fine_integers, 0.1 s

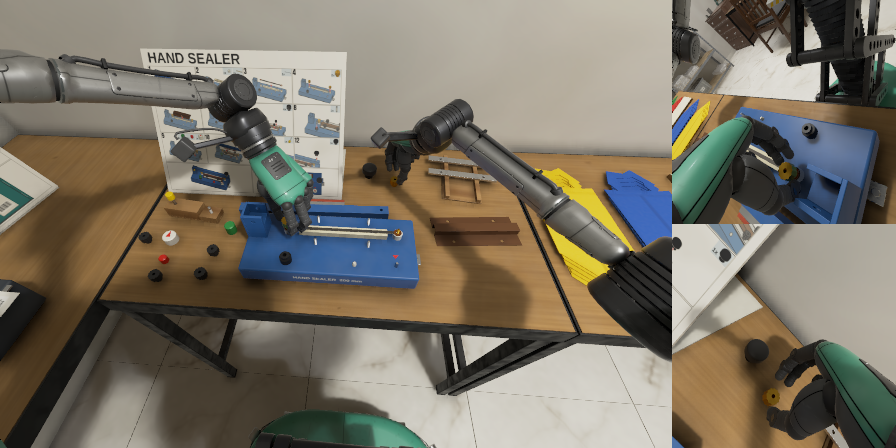R 667 -92 40, 1 0 -100, 96 26 1, 33, tips 15 23 124, 24 71 125, 6 71 125, -10 40 66, -21 39 59. L 476 129 78, 1 0 -100, 64 77 1, 26, tips 16 -26 124, 24 -67 126, 6 -67 125, -10 -40 64, -21 -39 59. Base. Head 4 43. Camera 151 6 495, 61 6 -79, 8 -100 -1
66705,-9210,4042,19034,24948,111,3301,1473,2291,12449,2404,7101,12501,650,7083,12538,-970,4045,6565,-2139,3902,5930,47618,12880,7809,10609,29516,65,2620,1570,-2596,12387,2378,-6705,12564,579,-6727,12530,-955,-3970,6419,-2133,-3892,5894,0,0,0,774,7456

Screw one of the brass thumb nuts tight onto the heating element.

66693,-9192,4054,19032,24947,111,3332,1484,2268,12451,2402,7105,12499,646,7055,12490,-974,4053,6525,-2118,3895,5926,47622,12885,7880,5729,30849,76,2589,1629,-2654,12378,2374,-6696,12566,574,-6672,12526,-955,-3971,6558,-2115,-3866,5939,2,-12,-1,774,7453
